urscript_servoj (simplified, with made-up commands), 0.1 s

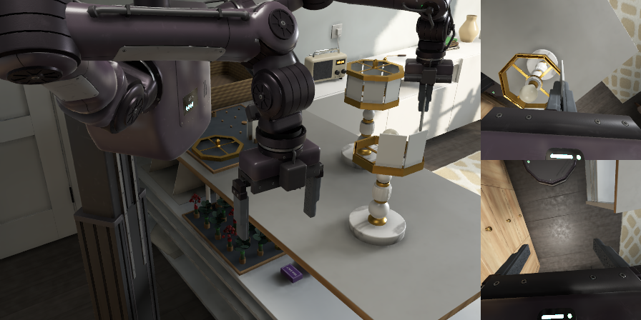R joints 159 54 -143 125 -78 33 -169, 384 -278 1160, 0 0 -100, 69 72 0, 110. L joints 114 38 -123 56 -84 23 16, 610 391 1110, 5 2 -100, 100 2 5, 2. Torso joints 805. Base. Camera 519 -871 1594, -27 83 -48, 95 31 -1
right: servoj([2.7815, 0.9469, -2.5030, 2.1874, -1.3568, 0.5758, -2.9554])
right: rq_move(0)
left: servoj([1.9875, 0.6613, -2.1432, 0.9690, -1.4583, 0.4092, 0.2732])
left: rq_move(250)
set_torso([0.805])
set_base([0.000, 0.000, 0.0000])

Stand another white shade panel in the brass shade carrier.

right: servoj([2.7846, 0.9478, -2.5015, 2.1895, -1.3583, 0.5781, -2.9544])
left: servoj([1.9947, 0.5225, -2.2565, 0.9115, -1.4245, 0.5563, 0.3579])
left: rq_move(255)
set_base([0.000, 0.000, -0.0001])
